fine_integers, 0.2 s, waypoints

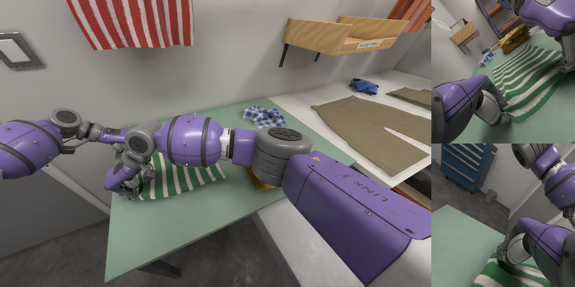R 390 255 828, 0 0 -100, -26 96 0, 0, tips 12 41 124, 21 48 125, 1 50 126, -13 47 122. L 559 311 818, 6 -15 -99, -36 92 -16, 7, tips 15 -32 124, 21 -54 126, 4 -54 125, -12 -53 122. Base. Head 0 45. Camera 185 0 1249, 71 0 -71, 0 -100 0
38954,25470,82777,4183,-31124,42,0,1190,4058,12367,2102,4765,12478,149,4997,12563,-1300,4741,12179,55934,31142,81773,-5759,30470,-2400,675,1460,-3225,12431,2089,-5394,12567,386,-5408,12495,-1241,-5296,12201,0,0,0,-15,7838

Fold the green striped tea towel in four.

39014,25474,82733,4169,-31117,41,21,1954,7340,10605,1856,2750,11429,448,3927,12009,-1298,4730,12175,55941,30818,81177,-5739,30435,-2646,58,1460,-3725,12431,2089,-4793,12467,384,-5020,12508,-1241,-4696,12201,1,-1,0,-16,7834
